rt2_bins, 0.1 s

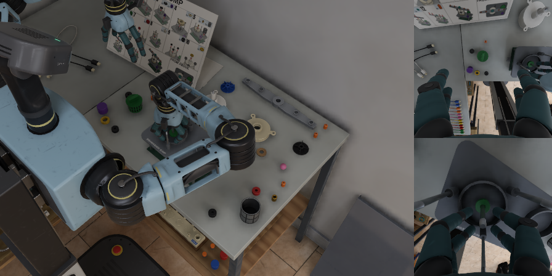R 390 -18 106, 1 0 -100, 49 -87 1, 32, tips 19 -24 131, 19 24 131, -19 22 130, -19 -22 130. L 438 218 296, 0 0 -100, 0 -100 0, 112, tips 19 66 131, 19 -66 131, -19 -66 131, -19 66 131. Base. Camera -145 -675 1230, 43 41 -81, 68 -73 0

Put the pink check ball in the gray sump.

0 128 128 128 128 128 128 183 128 128 128 128 128 128 128 128 128 128 128 128 128 128 128 128 128 128 0 128 128 128 128 128 128 128 128 128 128 128 128 128 128 128
